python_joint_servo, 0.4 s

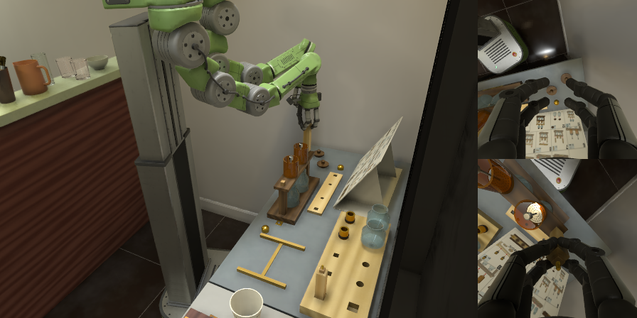R joints -54 32 18 55 132 131 67, 401 245 245, 1 1 -100, -48 88 0, 0, tips 19 -5 145, 18 7 145, -18 8 146, -18 -8 146. L joints 45 -16 69 53 131 133 -36, 374 488 239, 0 0 -100, 53 85 0, 25, tips 18 20 146, 18 -20 146, -18 -20 147, -18 20 146. Torso joints 827. Base. Camera 424 -1077 878, -20 84 -51, 98 20 -6
right.servo_j([-0.944, 0.552, 0.307, 0.967, 2.307, 2.290, 1.177])
right.gripper.move(0.000)
right.move_thumb(0.019, -0.005, 0.145)
right.move_index(0.018, 0.007, 0.145)
right.move_middle(-0.018, 0.008, 0.146)
right.move_ring(-0.018, -0.008, 0.146)
left.servo_j([0.779, -0.284, 1.201, 0.922, 2.281, 2.329, -0.629])
left.gripper.move(0.025)
left.move_thumb(0.018, 0.020, 0.146)
left.move_index(0.018, -0.020, 0.146)
left.move_middle(-0.018, -0.020, 0.147)
left.move_ring(-0.018, 0.020, 0.146)
torso.move(0.827)
base.move(0.000, 0.000, 0.000)

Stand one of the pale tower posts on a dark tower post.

right.servo_j([-0.939, 0.547, 0.284, 0.971, 2.338, 2.251, 1.203])
right.move_thumb(0.019, 0.009, 0.137)
right.move_index(0.020, -0.014, 0.133)
right.move_middle(-0.016, -0.015, 0.133)
right.move_ring(-0.016, 0.015, 0.134)
left.servo_j([0.778, -0.278, 1.199, 0.917, 2.280, 2.330, -0.629])
left.move_thumb(0.018, 0.021, 0.147)
left.move_index(0.018, -0.020, 0.147)
left.move_middle(-0.018, -0.020, 0.146)
